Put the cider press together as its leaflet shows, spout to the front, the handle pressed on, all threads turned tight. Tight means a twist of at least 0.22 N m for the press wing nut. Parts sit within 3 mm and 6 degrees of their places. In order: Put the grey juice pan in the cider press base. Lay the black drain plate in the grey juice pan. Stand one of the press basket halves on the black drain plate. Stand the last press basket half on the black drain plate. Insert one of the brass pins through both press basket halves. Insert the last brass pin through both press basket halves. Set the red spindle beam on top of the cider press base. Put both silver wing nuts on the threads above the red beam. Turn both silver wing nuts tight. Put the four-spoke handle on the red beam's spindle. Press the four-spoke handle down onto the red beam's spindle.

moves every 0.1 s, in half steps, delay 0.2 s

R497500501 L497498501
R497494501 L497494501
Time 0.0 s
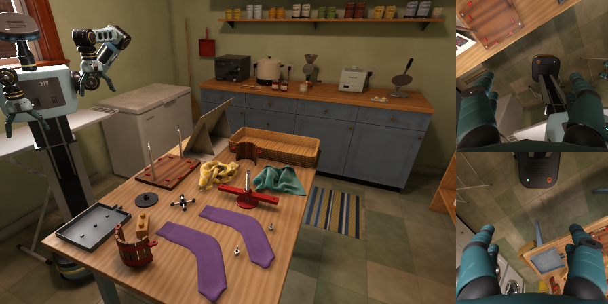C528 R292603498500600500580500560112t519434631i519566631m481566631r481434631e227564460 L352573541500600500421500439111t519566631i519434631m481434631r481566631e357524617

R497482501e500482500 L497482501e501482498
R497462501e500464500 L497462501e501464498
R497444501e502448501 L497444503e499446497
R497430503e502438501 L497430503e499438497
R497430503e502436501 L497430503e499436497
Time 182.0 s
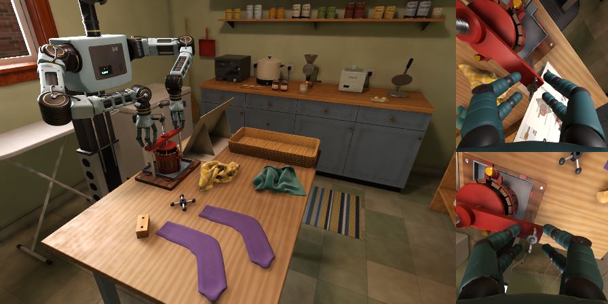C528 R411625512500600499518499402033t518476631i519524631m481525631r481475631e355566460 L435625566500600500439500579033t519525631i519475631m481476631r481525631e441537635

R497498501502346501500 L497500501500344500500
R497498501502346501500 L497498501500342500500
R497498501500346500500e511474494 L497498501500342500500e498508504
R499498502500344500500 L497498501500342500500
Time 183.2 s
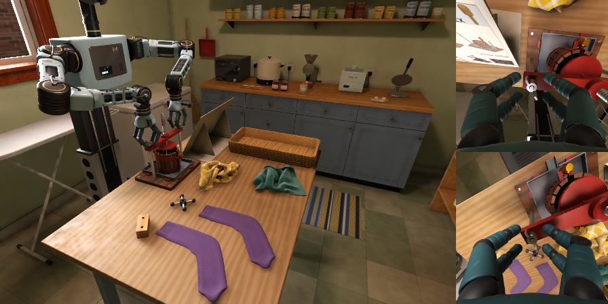C528 R411625512500600500551500586033t518476631i519524631m481525631r481475631e358557458 L435624566500600500499500400033t519525631i519475631m481476631r481525631e441542637

R497498501500344500500e512478498 L497498501500344500500e497512503
R497500501500344500500 L497498501502344501500
R497500501500344500500 L497498501502344501500
R500500500500346500500 L497500501502342501500
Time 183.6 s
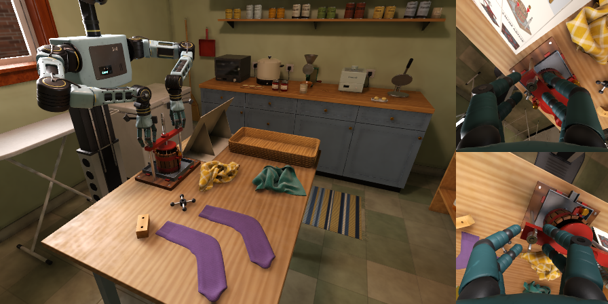C528 R411625512500600500482500598033t518476631i519524631m481525631r481475631e359554457 L435625566500600499565500424033t519525631i519475631m481476631r481525631e440544638

R499498502500346500500 L499500502500342500500e497514501
R497498501500346500500 L497500501500342500500
R497498501500344500500 L499498502500342500500
R497500501501344498500e508482501 L497500501500342500500
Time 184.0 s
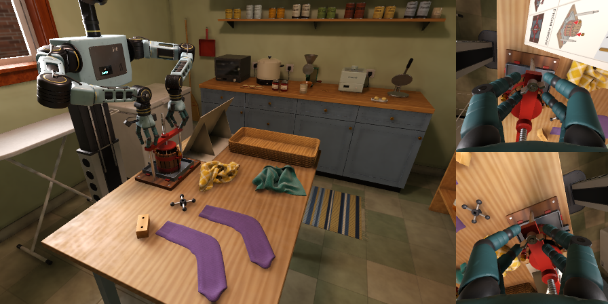C528 R411625512500600500411500546033t518476631i519524631m481525631r481475631e360551457 L435625566500600500600500506033t519525631i519475631m481476631r481525631e440546639

R497498501501344498500 L497500501500344500500
R497500501501344498500 L497500501500344500500e497514501
R497498501500368500500t500510500i500495500m500489500r500506500 L498498499500366500500t500489500i500511500m500510500r500489500e495524502
R497500501500406500500 L498498499500406500500t500490497i500515496m500514496r500486496e488546508
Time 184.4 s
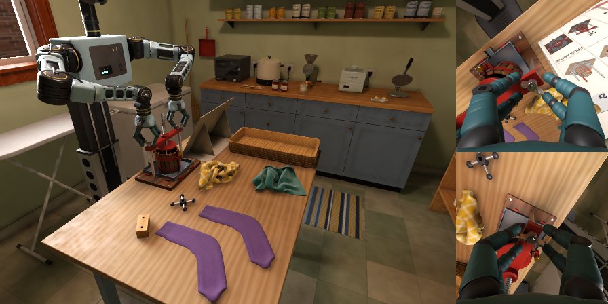C528 R411625512500600500406500466033t518476631i519524631m481525631r481475631e361549457 L435625566500600500563500577033t519525631i519475631m481476631r481525631e439549640

R498498499498448499500t500505500i500495500m500495500r500506500 L497500501500446500500t500496500i500504500m500503500r500497500e485554511
Rt500498500i500495500r500506500 Lt500497500i500503500m500503500
Ri500495500r500505500 Lt500490497i500516494m500514495r500483494
Rt500502499i500499499m500497499r500502499 Lt500474486i500537477m500536478r500462478
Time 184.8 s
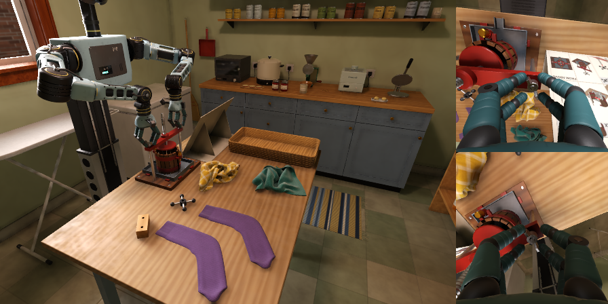C528 R411625512500600500426500432021t519482631i519519631m481518632r481481631e362547458 L435625566500600500528500596016t519517630i519484630m481484630r481518630e437555641

Rt500518493i500478490m500475489r500523489 Lt500466475i500547456m500546458r500451457
Rt500532483i500460472m500457470r500540471 Lt500475482i500537467m500535469r500463468
Rt500537475i500454458m500452455r500545457 Lt500481488i500531476m500529477r500469477
R499498502500524500500t500528480i500464466m500459461r500539462 L499496502500524500500t500478486i500534472m500533473r500466473
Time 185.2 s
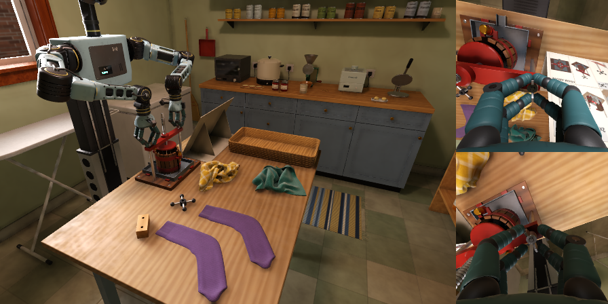C528 R411625512500600500428500431003t519489629i519508627m481509629r481493628e362547458 L435625566500600500526500597000t519507627i519494627m481494626r481508627e437556641

R497496501500568500500 L499496502500568500500t500475482i500538465m500537466r500462466
R497496501500610500500t500527481 L499496502500610500500t500474481i500538463m500537464r500461464
R497496501500638500500i500464466e497512501 L499496502500640500500i500539463
R497496501500648500500m500460462 L500496500500652500500m500537464
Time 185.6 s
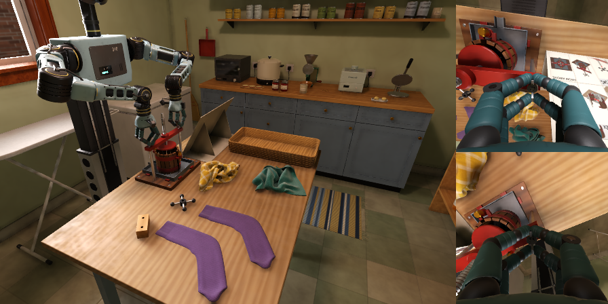C528 R411625512500600500417500444000t518492627i519505626m481507628r481494627e362548458 L435625566500600500542500591000t519507627i519494627m481495626r481508627e437555641

R497496501500652500500 L500496500500656500500
R497496501500654500500 L498496499500658500500
R497496501500656500500e496514500 L498496499500658500500e507478490
R497496501500656500500 L498496499500658500500
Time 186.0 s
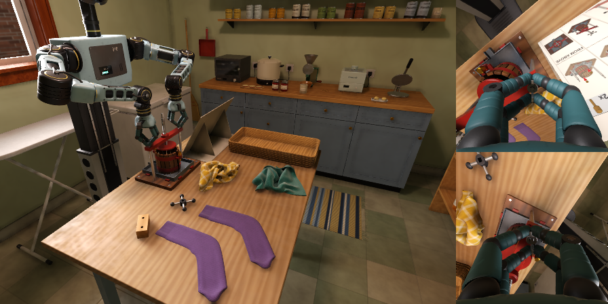C528 R411625512500600500404500527000t518492627i519505626m481507628r481494627e361551457 L435625566500600500596500526000t519507627i519494627m481495626r481508627e438553641

R497496501500656500500 L498496499500658500500
R497496501500656500500 L498496499498658499500
R497496501500656500500t500527482i500464465r500539461 L496496498498658499500
R497496501500656500500e497514503 L496496498498658499500e506478492
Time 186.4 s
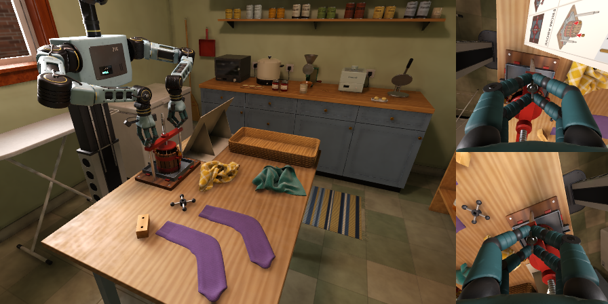C528 R411625512500600500445500583000t518492627i519505626m481507628r481494627e360553458 L435625566499600500590500456000t519507627i519494627m481495626r481507627e439550640

R497496501500656500500 L496496498498658499500
R497496501500654500500 L496496498500658500500
R497496501500654500500 L496496498500658500500
R497496501500654500500 L494496498498658499500
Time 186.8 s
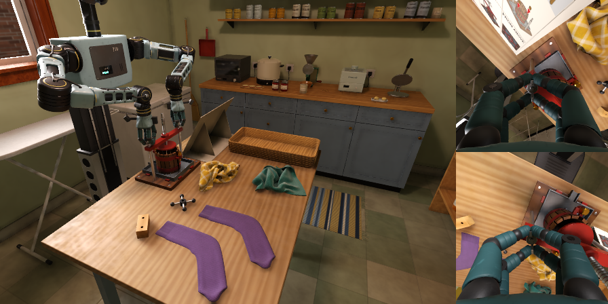C528 R411625512500600500523500597000t518492627i519505626m481507628r481494627e358556458 L435625566499600500529500404000t519507627i519494627m481495626r481507627e439547639

R497496501500656500500e497516503 L494496498498658499500
R497496501500656500500 L494496500498658499500e504482491
R496496500500656500500 L494496500498658499500
R496496500500656500500 L494496500498658499500
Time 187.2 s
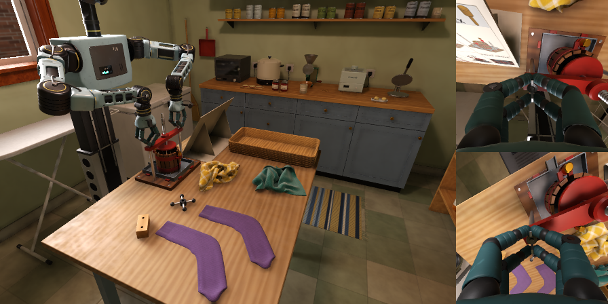C528 R411625512500600500586500550000t518492627i519505626m481507628r481494627e357559458 L435625566500600500449500414000t519507627i519494627m481495626r481507627e440546639

R497496501500656500500t500526482i500464464m500460463r500539459 L496496500500658500500
R497496501500656500500 L496496500500658500500
R497496501500656500500 L495494502500658500500e503480493
R497494501500656500500 L495494502498658499500
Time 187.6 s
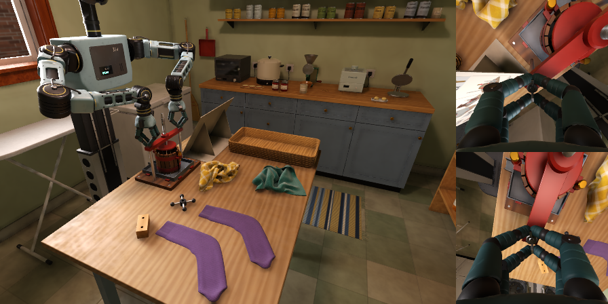C528 R411625512500600500596500472000t518492627i519505626m481507628r481494627e356562459 L435625566500600500402500479000t519507627i519494627m481495626r481507627e440543638

R497494501498656499500e495518507 L495494502498658499500
R497494503498654499500 L497494503498658499500
R497494503498654499500 L497494503500658500500
R497494503500640500500 L497494503500640500500
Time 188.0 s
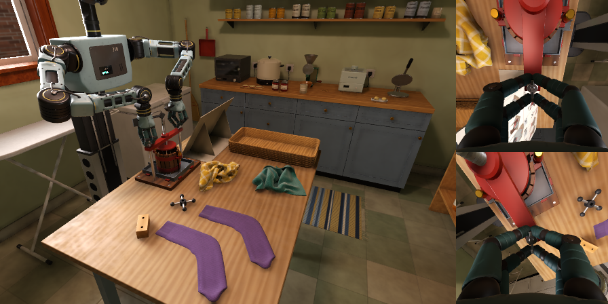C528 R411625512500600500545500411000t518492627i519505626m481507628r481494627e355566460 L435625566500600500418500557000t519507627i519494627m481495626r481507627e441541637

R497494501500612500500 L497494503500612500500
R497494501500578500500t500514493i500478485m500476485r500524483 L497494501500578500500t500486492i500523485m500523485r500477485
R497494503500548500500t500501500i500501500m500500499r500499500 L499494502500548500500t500499500i500499500m500499500r500499500
R497494503500526500500t500498500i500502500m500502500r500498500e503498499 L499494502500526500500t500502500i500498500m500498500r500502500
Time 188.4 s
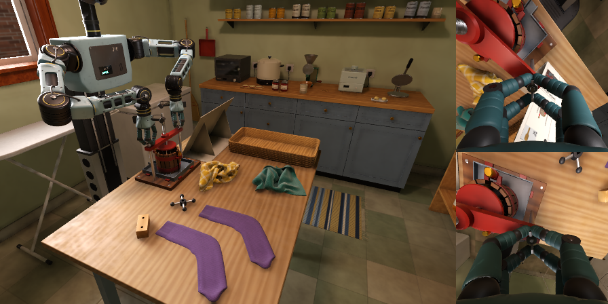C528 R411625512500600500472500404000t518491627i519505626m481508628r481494627e354569461 L435625566500600500480500598000t519507627i519494627m481494626r481508627e441540636

R497496501t500496500i500504500m500503500r500496500 Lt500504500i500496500m500496500r500504500
Rt500490501i500510502m500510501r500489502 Lt500510501i500490501m500490501r500509501
Rt500486502i500515503m500513501r500486502 Lt500513503i500486502m500486503r500513502
Rt500490503m500512502r500488503 L497500501t500511503
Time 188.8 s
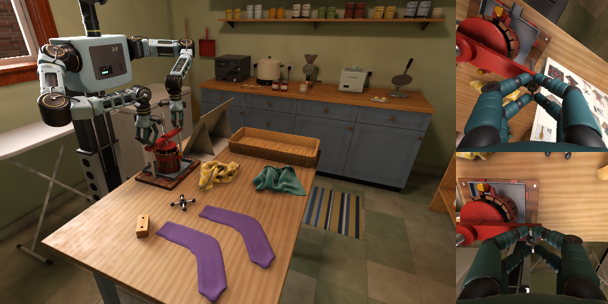C528 R411625512500600500462500408004t518488628i519508627m481512629r481491627e354569461 L435625566500600500491500600004t519510627i519490628m481491627r481512628e441539636

Ri500509502r500492502 Lt500507502i500492502m500491503r500507502
Ri500505502m500503501r500495502
R497498501498476499500 L497500501500478500500t500502501m500497501r500502501
R497498501501432498500i500502501 L497500501500436500500
